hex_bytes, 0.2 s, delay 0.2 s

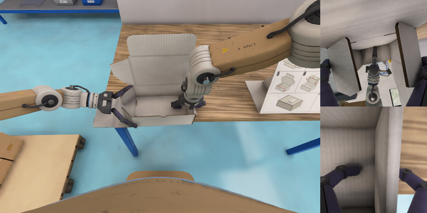R 118 538 337, 4 96 26, 100 -4 2, 47, tips 0 -31 129, 0 33 132. L -98 496 318, 93 37 9, -3 -17 98, 126, tips 0 91 135, 0 -85 140. Base. Head 0 57. Camera 540, 0 84 54, 100 0 0

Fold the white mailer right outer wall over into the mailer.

8008008008008008008D98007E38108008008007F88148307EB7FA8330008008397D48007C27DB800800800800800
